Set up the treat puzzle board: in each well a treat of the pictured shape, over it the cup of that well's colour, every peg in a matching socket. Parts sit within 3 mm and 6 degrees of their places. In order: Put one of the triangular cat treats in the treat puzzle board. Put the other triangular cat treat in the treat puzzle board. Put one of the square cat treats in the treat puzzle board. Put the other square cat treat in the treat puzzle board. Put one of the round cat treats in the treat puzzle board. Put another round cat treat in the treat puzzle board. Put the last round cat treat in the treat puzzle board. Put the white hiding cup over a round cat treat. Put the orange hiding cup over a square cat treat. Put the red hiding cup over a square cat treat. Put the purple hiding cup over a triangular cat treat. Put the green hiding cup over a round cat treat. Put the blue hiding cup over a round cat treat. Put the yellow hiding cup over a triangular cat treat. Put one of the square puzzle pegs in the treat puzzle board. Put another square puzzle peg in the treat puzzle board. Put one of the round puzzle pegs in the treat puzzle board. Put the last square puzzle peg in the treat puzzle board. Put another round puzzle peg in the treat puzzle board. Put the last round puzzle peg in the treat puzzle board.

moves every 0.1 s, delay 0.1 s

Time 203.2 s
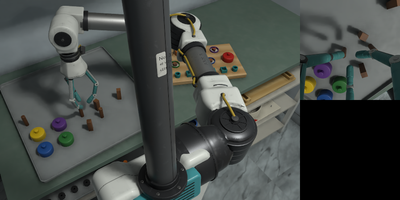C548 R432690414501600499575499434026t500480699i517510699m483509699e515629432

R449504472
R464506479
R478507487
R490506493
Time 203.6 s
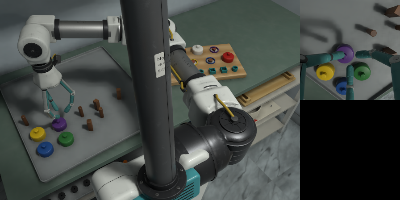C548 R417691406500600499575499434026t500480699i517510699m483509699e502629427

R496503497
hold
hold
hold
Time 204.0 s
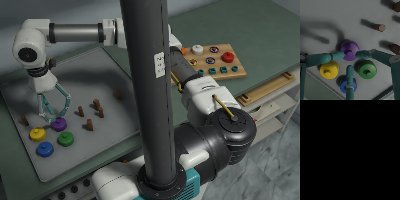C548 R415693406500600500575500434026t500480699i517510699m483509699e501630427

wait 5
R500506499
R500512500
R500517500
R500517500
